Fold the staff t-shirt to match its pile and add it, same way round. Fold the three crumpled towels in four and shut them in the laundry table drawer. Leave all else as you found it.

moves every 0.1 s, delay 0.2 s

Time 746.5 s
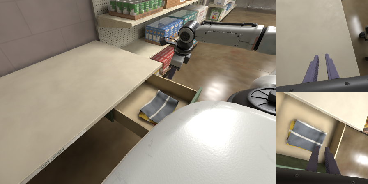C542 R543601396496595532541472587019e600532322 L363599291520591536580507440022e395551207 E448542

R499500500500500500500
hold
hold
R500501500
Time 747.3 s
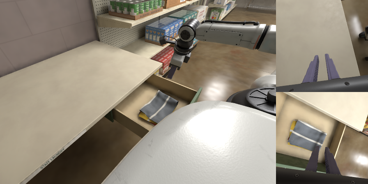C542 R543602396496595532540472587019e599529322 L363600291519591536580507440022e395551207 E448542

Re497485500
Re497485500
Re496484500
Re495482500
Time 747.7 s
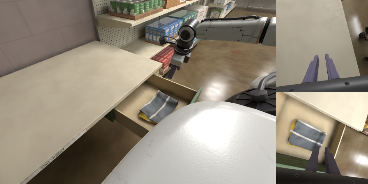C542 R543602396496595532541472587019e598523323 L363600291519591536580507440022e395551207 E448542

Re495483500
Re494483500
Re492481500
Re491480500
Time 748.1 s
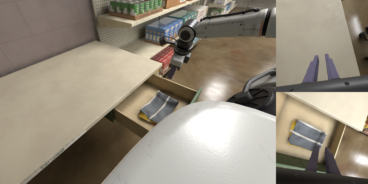C542 R543602396496595532541472587019e595515323 L363600291519591536580507440022e395551207 E448542

Re490479500
Re488479501
Re486479501
Re484478500
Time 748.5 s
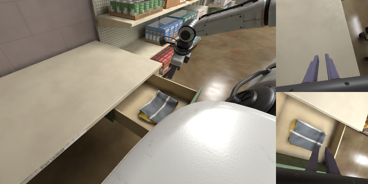C542 R543602396496595532541472587019e591506323 L363600291519591536580507440022e395551207 E448542

Re484479500
Re482480501
Re480480501
Re480482501
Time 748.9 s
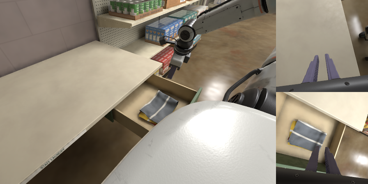C542 R543602396496595532541472587019e583497324 L363600291519591536580507440022e395551207 E448542

Re480483501
Re479485501
Re480487501
R502500497501499500525e485488498 L501499498500500501538
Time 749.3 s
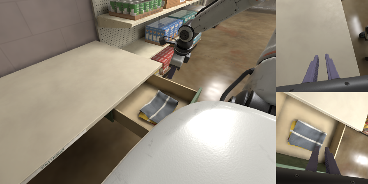C542 R543602396496595532541472587019e574489324 L363600291519591536580507440022e395551207 E448542

R509501489507494500500 L505496492502500503500
R513501482511490500500 L509494487503500504500
R512499480511489501500 L510494486503500504500
R510500481510490501500e466482494 L509495488503501503500
